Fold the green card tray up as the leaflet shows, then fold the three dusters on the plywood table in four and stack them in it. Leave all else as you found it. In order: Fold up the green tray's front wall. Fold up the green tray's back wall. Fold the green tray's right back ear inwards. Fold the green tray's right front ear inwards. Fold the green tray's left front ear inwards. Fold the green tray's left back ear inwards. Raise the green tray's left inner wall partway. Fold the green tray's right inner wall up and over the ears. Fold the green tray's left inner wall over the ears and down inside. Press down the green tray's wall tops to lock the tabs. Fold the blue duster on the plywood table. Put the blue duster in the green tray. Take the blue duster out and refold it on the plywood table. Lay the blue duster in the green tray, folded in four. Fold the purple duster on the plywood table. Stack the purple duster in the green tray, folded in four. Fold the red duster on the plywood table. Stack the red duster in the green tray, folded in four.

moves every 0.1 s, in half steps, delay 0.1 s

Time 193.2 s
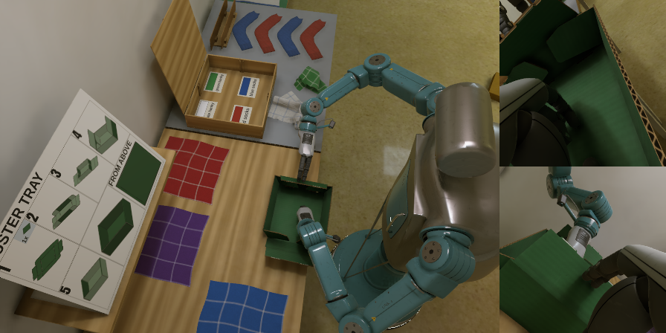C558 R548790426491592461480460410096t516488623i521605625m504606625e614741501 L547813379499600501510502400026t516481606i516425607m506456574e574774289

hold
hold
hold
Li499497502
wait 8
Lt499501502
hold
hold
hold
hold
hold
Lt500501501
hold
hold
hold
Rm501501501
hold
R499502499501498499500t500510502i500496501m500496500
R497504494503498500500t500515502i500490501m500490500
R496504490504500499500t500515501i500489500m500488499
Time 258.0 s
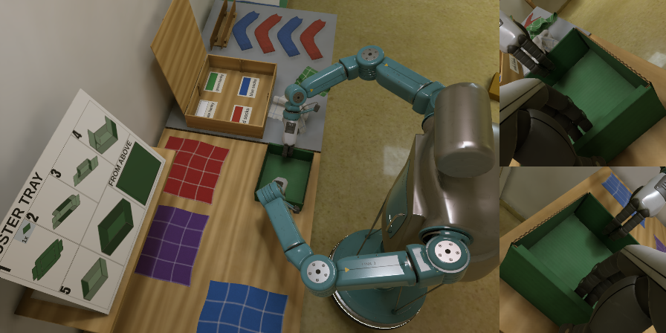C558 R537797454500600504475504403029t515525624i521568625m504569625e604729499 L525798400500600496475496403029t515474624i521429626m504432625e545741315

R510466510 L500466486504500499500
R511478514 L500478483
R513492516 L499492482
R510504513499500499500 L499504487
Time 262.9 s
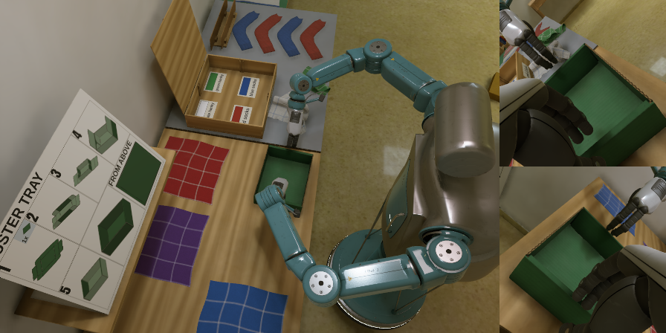C558 R540790458500600500475500403029t515525624i521568625m504568625e609726502 L524790395501600500475500403027t515474624i520432625m504432625e545738308

R497500489 L497494489
R497502492 L497500492
hold
hold
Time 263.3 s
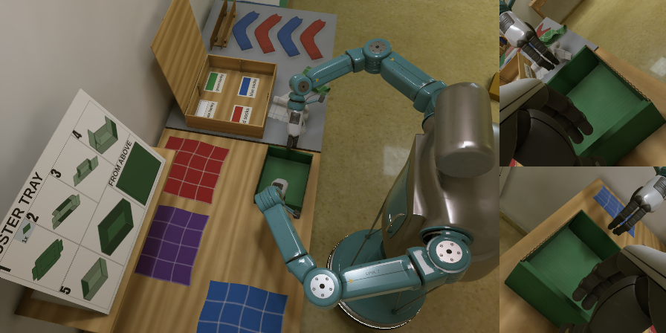C558 R540789456500600500475500403029t515525624i521568625m504568625e608725502 L524788393501600500475500403027t515474624i520432625m504432625e545737307

hold
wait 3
L503500500
hold
hold
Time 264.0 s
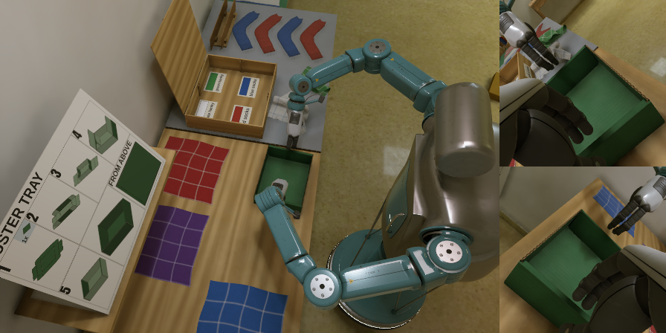C558 R540789456500600500475500403029t515525624i521568625m504568625e608725502 L524788393501600500475500403027t515474624i520432625m504432625e545737307

hold
L493504496
L489508492
L491512492
L497516494
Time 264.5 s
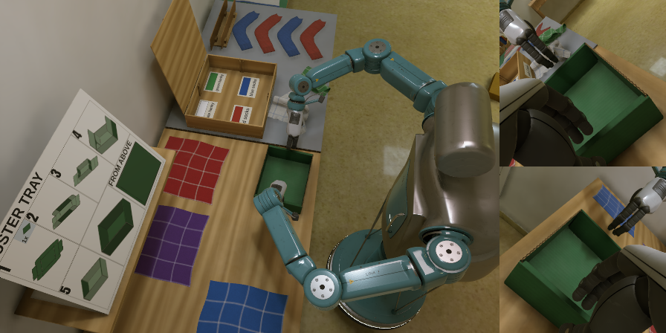C558 R540789456500600500475500403029t515525624i521568625m504568625e608725502 L522789392501600500475500403027t515474624i520432625m504432625e545737306

L500516497
L501516499
L500514500
L500514500
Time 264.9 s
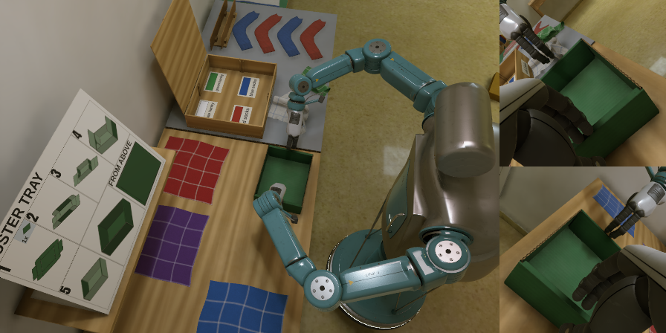C558 R540789456500600500475500403029t515525624i521568625m504568625e608725502 L522792391501600500475500403027t515474624i520432625m504432625e546739306

L499518499i501499501
L499522499
L501520499i501496501m500498501
L500522497i501494502m500497502
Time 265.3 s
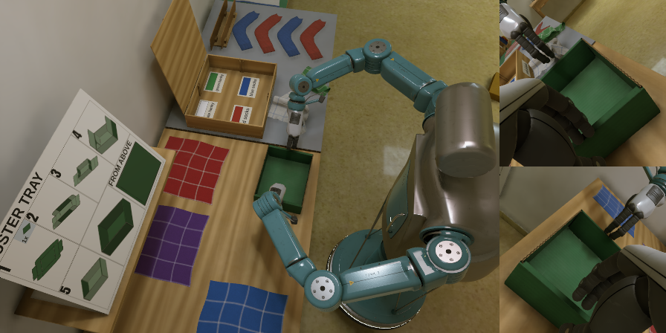C558 R540789456500600500475500403029t515525624i521568625m504568625e608725502 L522793392501600501475501403024t515474624i521436624m504434624e546740306

hold
Li500492503m500496503
hold
Li500491502m500496503
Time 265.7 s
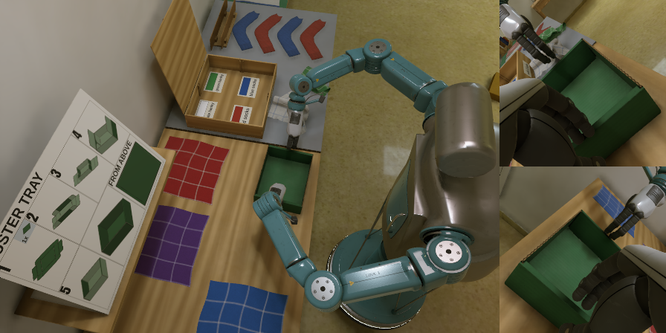C558 R540789456500600500475500403029t515525624i521568625m504568625e608725501 L522793392500600502475502403025t515474624i521436625m504433624e546740306

hold
Li500490501m500496502
Li500489501m499495502
L501524499m499495503
L501526501i500489502
L501528501i501488502
L501530501
L501532501i501486503m499494504
L501534501m499493504
L501536501i501484503
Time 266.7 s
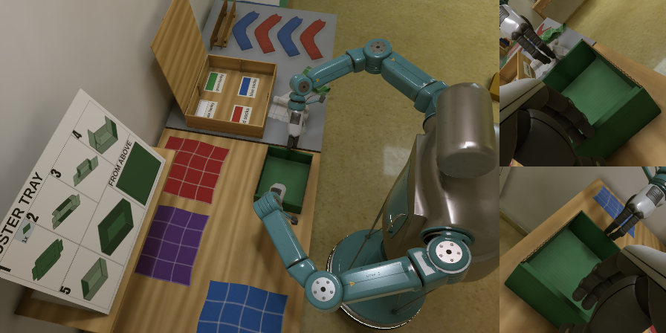C558 R540788455500600500475500403029t515525624i521568625m504568625e608725501 L522793392500600503475502403024t515474624i521436625m504434624e546740306

Li501483502m499491504
Li501482502
Li501481502m499490504
Li501480503m499489505
Li501479503
Li501478503m499489505
L501534501m499488505
L501526501i501477502
L503518503i501477502m499488505
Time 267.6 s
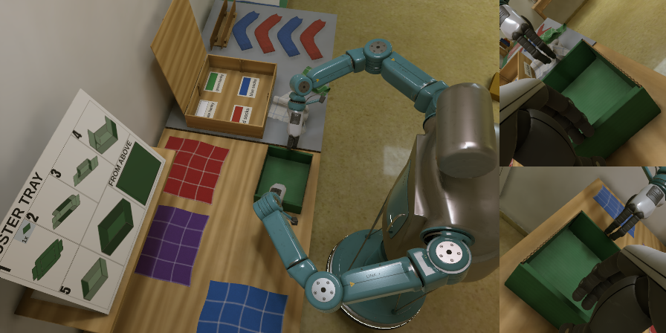C558 R540788455500600500475500403029t515525624i521568625m504568625e608725501 L522793391500600503475502403026t515474624i521434625m504433625e546741306

L501510501e496490507
R499500501 L501502501i501489501m500496501
L503500503i501495500m500501499
L503498506i500502500m501508497
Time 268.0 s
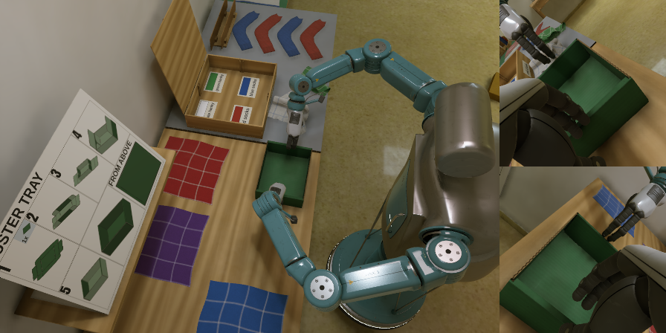C558 R540789456500600500475500403029t515525624i521568625m504568625e608725502 L522792392501600501475501403041t515474624i522414627m503422629e546739306

L501504504i500507500m501509497
L500510500i499512499
L500516500i499513499m500503499
L500516500i499510498m500501499
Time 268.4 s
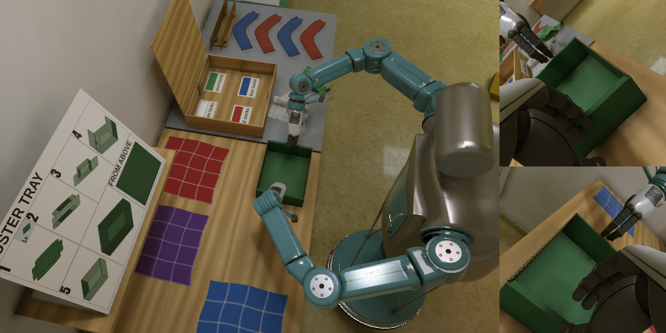C558 R540788456500600500475500403029t515525624i521568625m504568625e608725502 L523793392501600500475500403034t515475624i522421627m504431626e546739307

L500516500i500506499
L500516500
L500516500
L500518500
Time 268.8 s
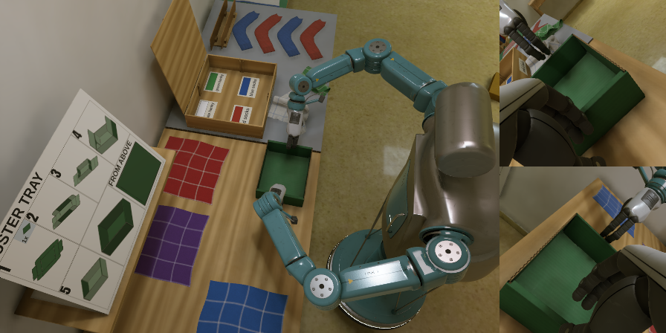C558 R540788456500600500475500403029t515525624i521568625m504568625e608725502 L523796392501600500475500403027t515474624i521432625m504433625e546741307

L500510500
L500506500
L500504500
hold
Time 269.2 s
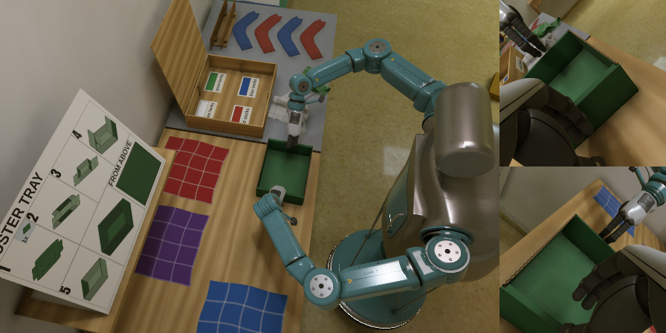C558 R540788456500600500475500403029t515525624i521568625m504568625e608725502 L523798392501600500475500403027t515474624i521432625m504432625e546742308

hold
L500476497507498499500
L500456494514496497500
L497460494521494496500
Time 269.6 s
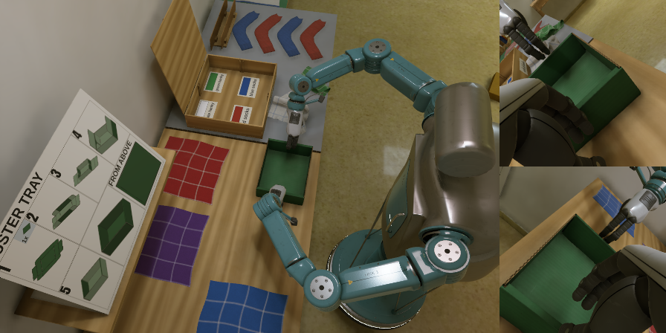C558 R540789456500600500475500403029t515525624i521568625m504568625e608725502 L523795392501600503476503403027t515474624i521432625m504432625e546742307

L500476497523496494500
L504488504527498493500
L507494513531500491500
L507500516533500493500
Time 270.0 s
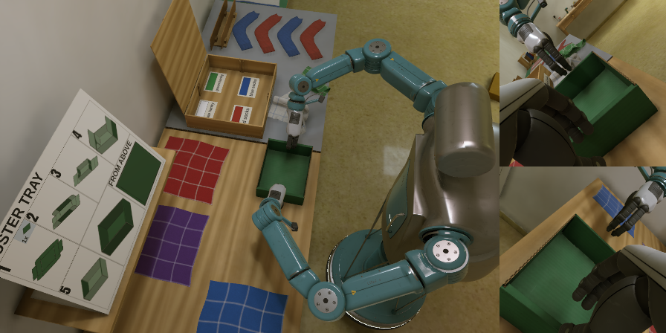C558 R540789456500600500475500403029t515525624i521568625m504568625e608725502 L523790393505598518479519404027t515474624i521432625m504432625e549744301

L506504517533500493500
L506510520533500493500e520542500
L504514521531500494500e518542507
L503512514520498497500
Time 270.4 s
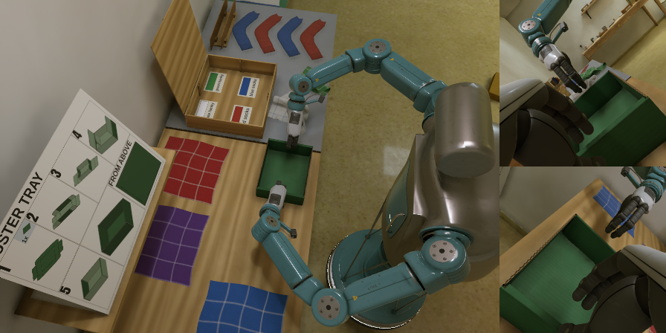C558 R540789456500600500475500403029t515525624i521568625m504568625e608725502 L525791398511590543481544413027t515474624i521432625m504432625e553753299

hold
hold
hold
hold
L501502504
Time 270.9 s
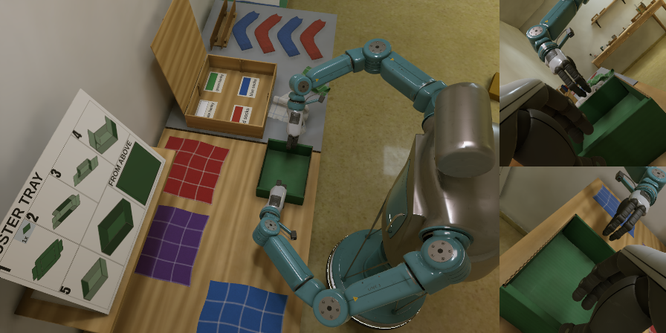C558 R540789456500600500475500403029t515525624i521568625m504568625e608725502 L525792399511587549482550415027t515474624i521432625m504432625e555757300

L501506507
L501510507
L500514503
L500514500
